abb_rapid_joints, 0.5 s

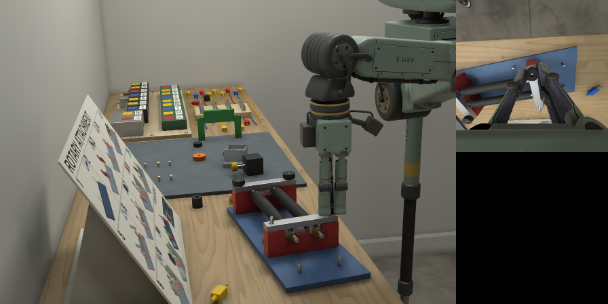R joints -86 110 87 74 72 98 -157, 628 429 93, 0 0 -100, 23 97 0, 23. Torso joints 591. Base. Camera 1058 1336 483, -26 -92 -29, -96 29 -5
MoveAbsJ [-86.0,110.0,86.5,74.0,71.6,98.5,-156.7], vmax, fine, tool0;
g_MoveTo 22.7;
Set_torso [590.6];
Set_base [0.0,0.0,0.0];

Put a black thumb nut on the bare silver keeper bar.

MoveAbsJ [-85.7,106.7,82.4,73.9,75.6,101.5,-93.7], vmax, fine, tool0;
g_MoveTo 16.9;
